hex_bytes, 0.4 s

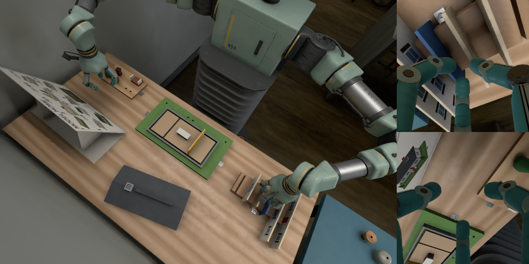R -311 690 544, 0 100 0, 57 0 82, 57, tips 0 -36 146, 31 18 146, -32 18 147. L 355 748 127, 0 100 0, -82 -1 57, 19, tips 0 18 146, 15 -9 146, -15 -9 147. Base. Camera 859, 10 89 44, 99 -11 0

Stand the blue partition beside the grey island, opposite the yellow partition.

7F580380080080080099B8008008008008008008008008008157428467FF81081DDD5800800800800800800800800800800800800
